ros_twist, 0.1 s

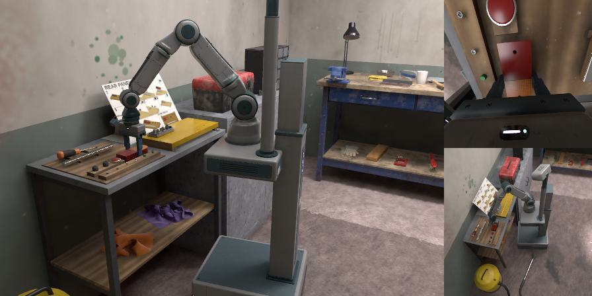R 471 246 878, 0 0 -100, 97 -24 0, 56. Base. Camera -361 1606 1433, 29 -90 -33, -95 -31 0

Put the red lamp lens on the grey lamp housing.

twist: {linear: {x: 0.000, y: 0.000, z: 0.080}, angular: {x: 0.00, y: 0.00, z: 0.00}}
gripper: {position: 0.046}
cmd_vel: {linear: {x: 0.000, y: 0.000}, angular: {z: 0.00}}
